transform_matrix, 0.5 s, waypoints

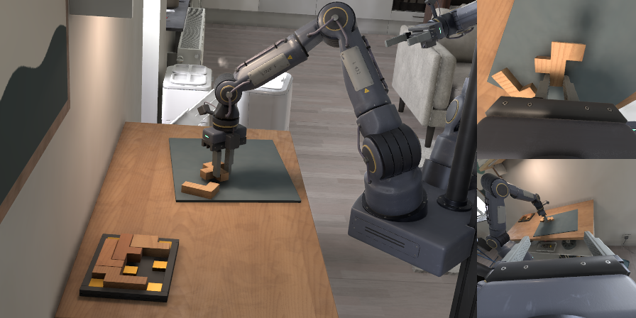R 367 -289 1132, 35 90 -27, 86 -42 -28, 110. L 458 356 849, 0 0 -100, -15 -99 0, 26. Base. Camera -721 1600 1597, 62 -69 -38, -72 -69 7
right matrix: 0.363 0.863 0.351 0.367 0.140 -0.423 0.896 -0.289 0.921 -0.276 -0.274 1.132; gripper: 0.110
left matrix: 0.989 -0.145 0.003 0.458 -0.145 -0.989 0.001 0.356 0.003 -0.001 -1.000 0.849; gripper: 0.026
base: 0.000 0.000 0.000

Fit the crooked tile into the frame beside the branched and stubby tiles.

right matrix: 0.362 0.864 0.351 0.366 0.140 -0.423 0.895 -0.289 0.922 -0.275 -0.274 1.132
left matrix: 0.978 -0.211 -0.003 0.436 -0.211 -0.978 -0.004 0.397 -0.002 0.004 -1.000 0.886; gripper: 0.014
